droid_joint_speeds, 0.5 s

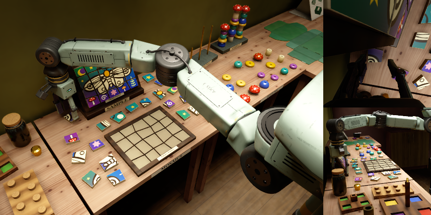R joints 10 100 -100 54 104 -88 123, 867 193 736, -1 0 -100, -98 -18 1, 54. Torso joints 515. Base. Camera 151 433 1418, 52 -51 -69, -68 -73 3

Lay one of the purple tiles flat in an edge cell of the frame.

[-0.01, 0.00, 0.00, -0.03, 0.00, -0.01, -0.01, 0.55, 0.000, 0.000, 0.000, 0.000]
